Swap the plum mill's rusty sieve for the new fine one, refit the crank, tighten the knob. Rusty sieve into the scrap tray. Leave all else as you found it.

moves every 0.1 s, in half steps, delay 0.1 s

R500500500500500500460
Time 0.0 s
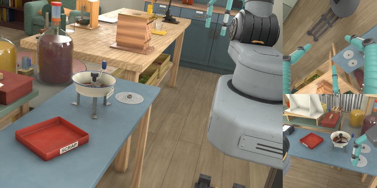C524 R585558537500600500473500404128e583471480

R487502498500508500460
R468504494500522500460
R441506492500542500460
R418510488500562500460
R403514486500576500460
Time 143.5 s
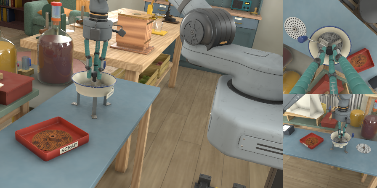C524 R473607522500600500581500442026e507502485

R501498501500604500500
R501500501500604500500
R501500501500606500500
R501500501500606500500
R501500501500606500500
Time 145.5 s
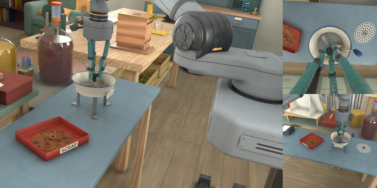C524 R473608522500600499457500590026e504511478

R501498501501570499500
R501498501501572499500
R501498501501572499500
R500500500500574500500
R500500500500476500500
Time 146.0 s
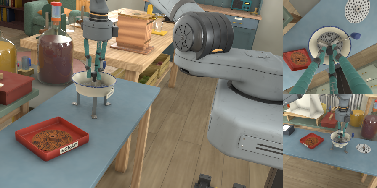C524 R473607522500600500520500598027e504513476

hold
R500500500500476500500
hold
hold
R501500501500514500500
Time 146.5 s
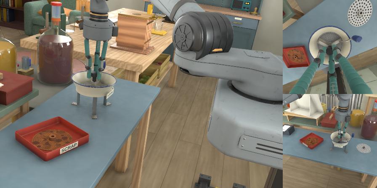C524 R473607522500600500503500600026e504512476

R501500501500530500500
R500500500500534497500
R500500500500532497500
R500500500500520500500
hold
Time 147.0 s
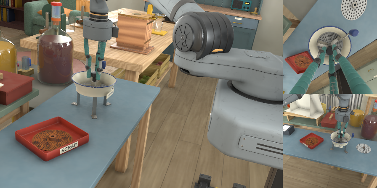C524 R473607522500600500528500596026e504513476

hold
R501500501500506500500
R501500501501510499500
R500500500501512499500
R500500500500512500500
hold
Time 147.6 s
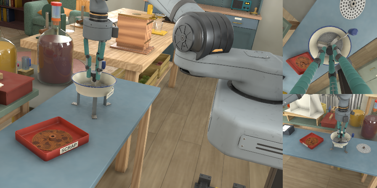C524 R473607522500600500530500595026e504513476

hold
R501500501500506500515
hold
hold
R499500499
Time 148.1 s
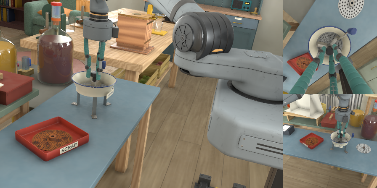C524 R473607522500600500533500594033e504513476

hold
hold
R500492500500500500519
R500478500
R500456500
